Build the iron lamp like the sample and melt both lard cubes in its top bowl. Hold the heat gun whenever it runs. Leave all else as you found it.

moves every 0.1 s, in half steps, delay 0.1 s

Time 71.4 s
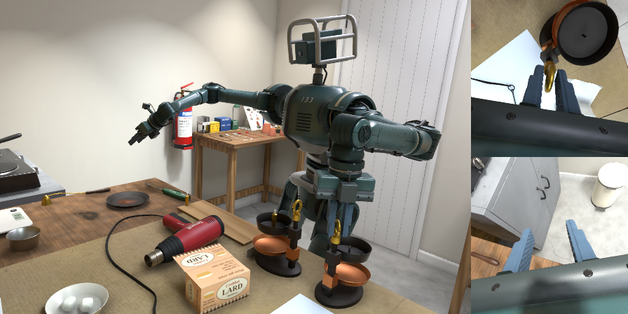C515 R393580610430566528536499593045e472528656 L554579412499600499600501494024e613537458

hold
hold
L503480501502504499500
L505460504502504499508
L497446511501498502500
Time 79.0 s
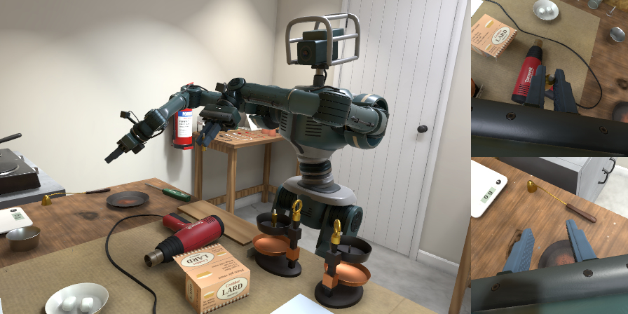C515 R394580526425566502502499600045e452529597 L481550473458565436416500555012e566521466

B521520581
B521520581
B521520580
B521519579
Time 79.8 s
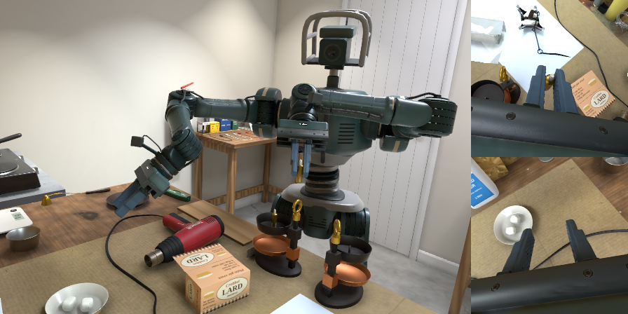C515 R439580424432566469457499590045e459529513 L541550416491565424401500511012e621521448

B515513555
B513511546
B511509538
B508507530
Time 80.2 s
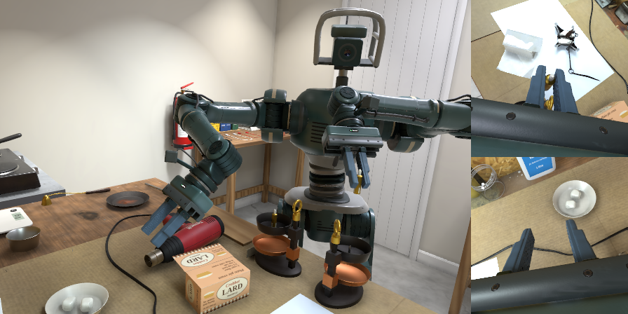C515 R463580397437566459444499583045e470529488 L565550404502565424400500497012e639521448

B505504521
B503502510
hold
hold
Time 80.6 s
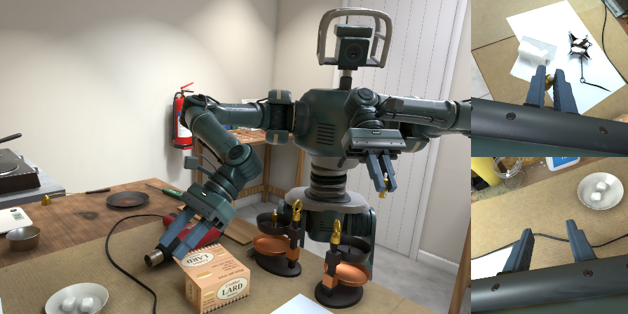C515 R470580391439566456441499581045e473529482 L571550402505565424400500493012e643521448

hold
hold
hold
hold
R496502500500500500521 L500502500500502500500
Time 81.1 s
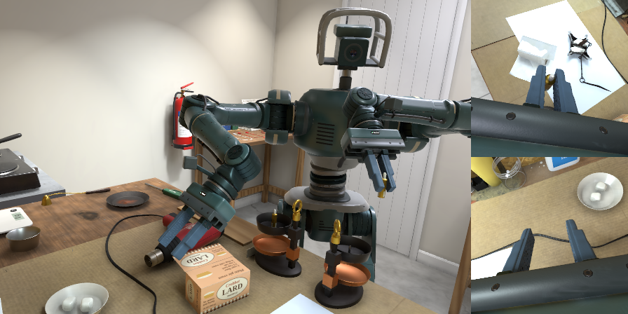C515 R470580391439566456441499581045e473529482 L571550402505565424400500493012e643521448

R477512505500506500500 L498508504500512500500
R454524512498512501500 L498516508500526500500
R424540519498520504500 L496526512500542500500
R402550524498524504500 L494532518498554501500
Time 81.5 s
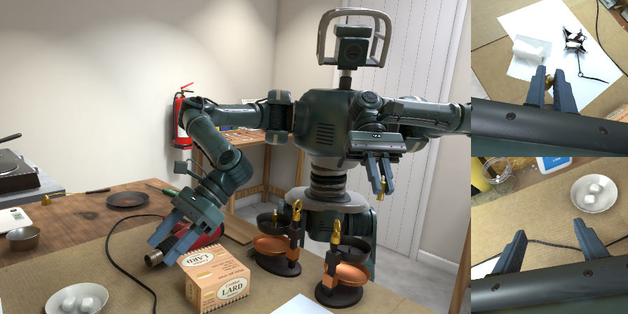C515 R460585393435565461448499585066e471532483 L570553404491565424401500511012e650523448

R391556525498526504500 L494536520498558501500
R390556528498528504500 L495538522498560501500
R403550525498526504500 L493538523500560500500
R417542521498522504500e507522493 L494538525500560500500
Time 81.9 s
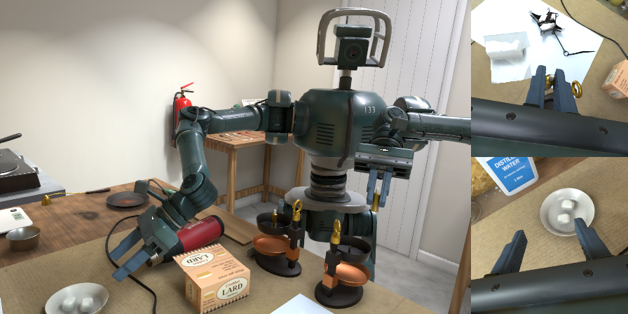C515 R437597399427563474466499594066e471539484 L569561408460564434415500553012e666531450

R437532516498516504500e508514490 L495536526498562501500e561520519
R460522511498510501500 L498536527498562501500
R480510505 L499538529500560500500
L498538527500560500500
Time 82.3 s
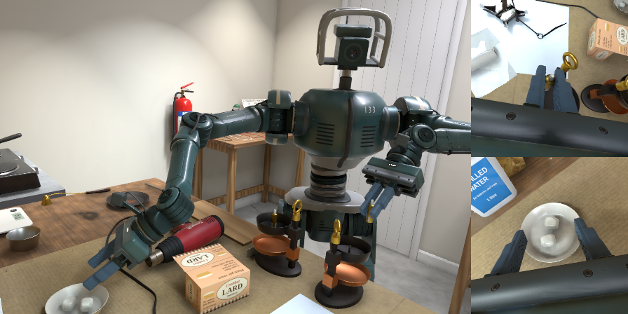C515 R427602401424562479474500597066e472541483 L569569414435563458447501585012e678535454

L498536527498560501500
L501536528498560501500
L502532527498556501500
L503528524497550499500
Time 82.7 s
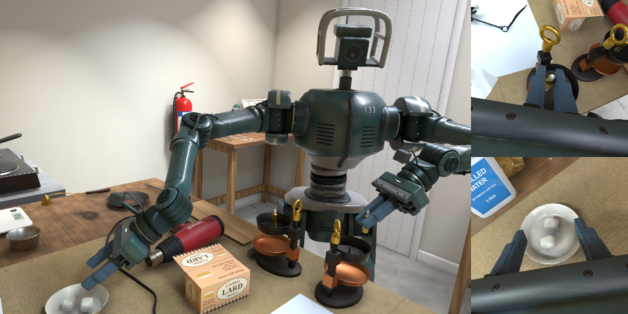C515 R427602401424562479474500597066e472541483 L569577419423563489486501599012e680542455

L501520521498538501500
L500514514498526501500
L500508507
L501502502500504500500
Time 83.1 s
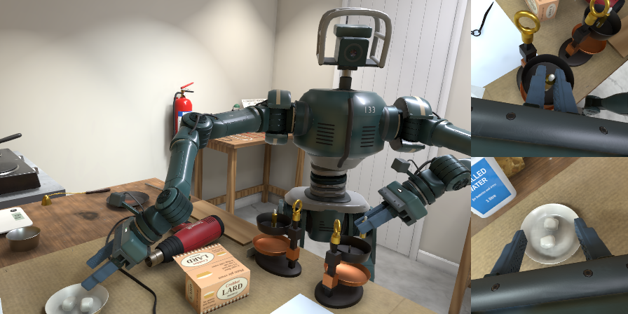C515 R427602401424562479474500597066e472541483 L569580423422563504506502600012e679547455

hold
L500500500
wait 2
R498500501
R498502501
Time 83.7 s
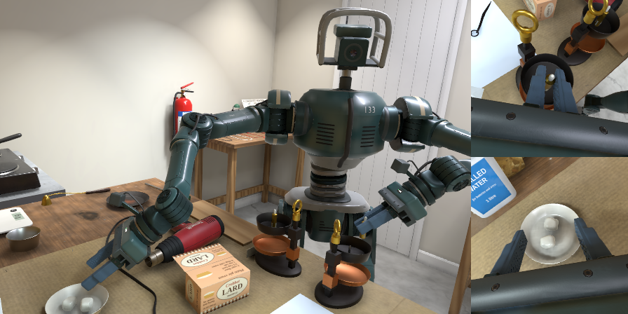C515 R427602401424562479474500597066e472541483 L569580423422563504507502600012e679547455

hold
hold
hold
L488510503499500498500
L476520508
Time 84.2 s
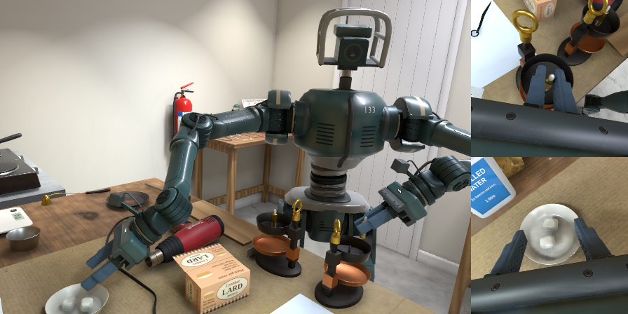C515 R427602402424562479474500597066e472541483 L569580423422563504507502600012e678547455

L474522507
L479520504498500501500
L487518501
L494518501
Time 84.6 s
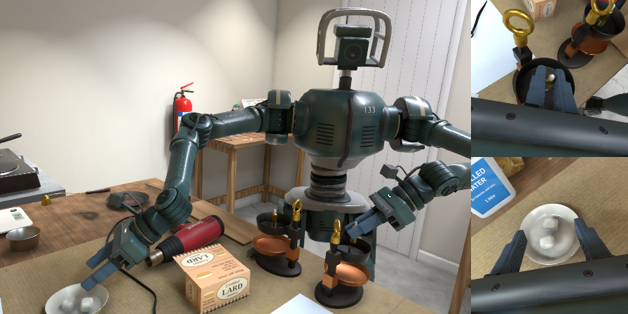C515 R427602402424562479474500597066e472541483 L564585424422563504507503600012e674549454

L500518500
L500520500
L500520500
L500520500
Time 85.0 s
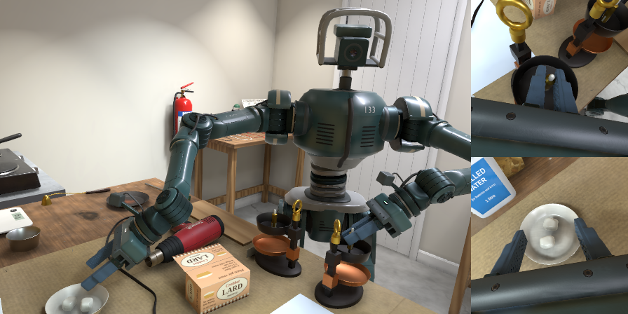C515 R427602402424562479474500597066e472541483 L563589424422563503507503600012e674551454

hold
hold
L500502500
hold
L500502500500500500518
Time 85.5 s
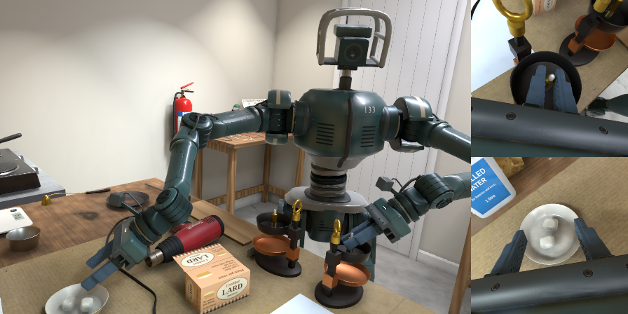C515 R427602402424562479474500597066e472541483 L563591424422563503507503600012e674552454

hold
hold
hold
hold
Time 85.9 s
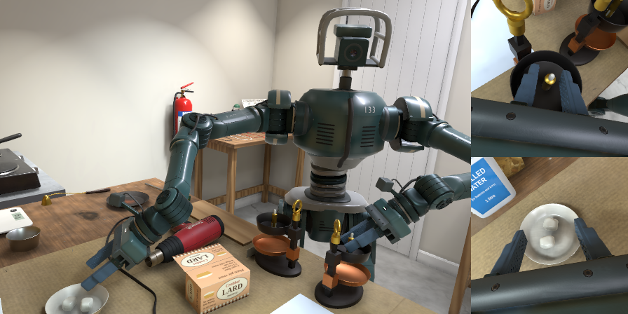C515 R427602402424562479474500597066e472541483 L563591424422563503507503600030e674552454

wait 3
R500504493502500492500
R499510484506500482497
R497524480506500480500
R497538483506500482496
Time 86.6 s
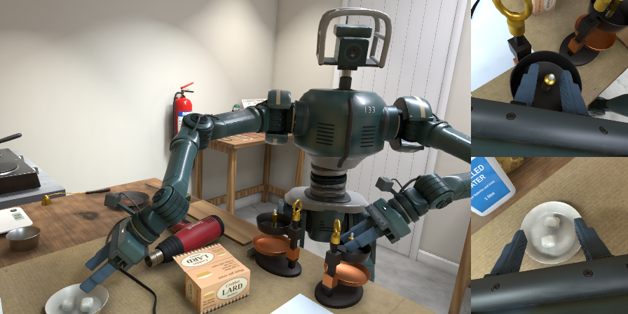C515 R427604399429568481474500597063e475543480 L563591424422563503507503600030e674552454

R494548490503500489500
R492550495500500496497
R493542497
R496530498500500500497
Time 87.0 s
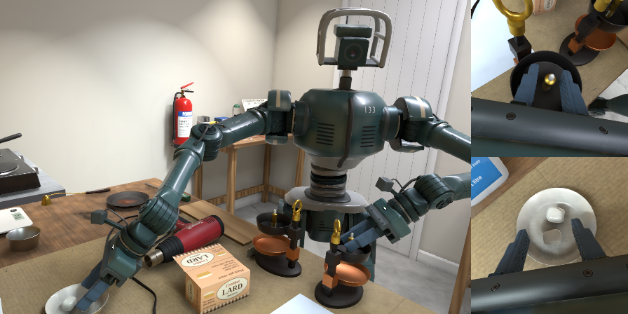C515 R425614398434573483474500597059e481550475 L563591424422563503507503600030e674552454

R497518499
R500508500500500500497
hold
R500504500501500502497
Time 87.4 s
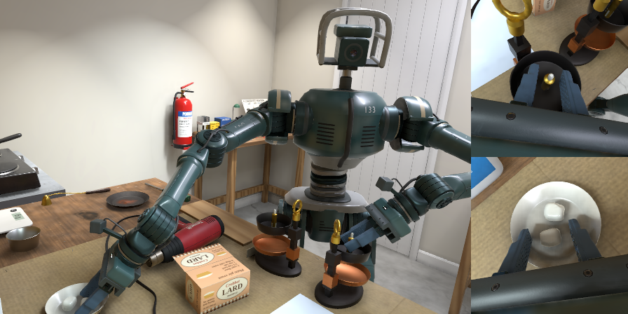C515 R425616397434573482475500597052e482551475 L563591424422563503507503600030e674552454

hold
R500500500500500500497
hold
R498500501500500500497
